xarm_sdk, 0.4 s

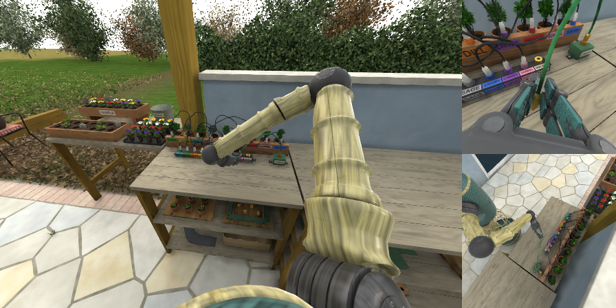R 668 -479 94, 24 -77 -59, -97 -16 -19, 15. Base. Head -36 35. Camera 121 -53 616, 66 -48 -57, -59 -81 0
arm.set_servo_cartesian([668.5, -479.4, 94.0, -162.2, -51.8, -94.8])
arm.set_gripper_position(113)
base.move(0.0, 0.0, 0.0)
head.move(-35.9, 35.0)

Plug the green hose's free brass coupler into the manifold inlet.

arm.set_servo_cartesian([667.0, -516.0, 109.1, -156.6, -64.6, -88.6])
arm.set_gripper_position(0)
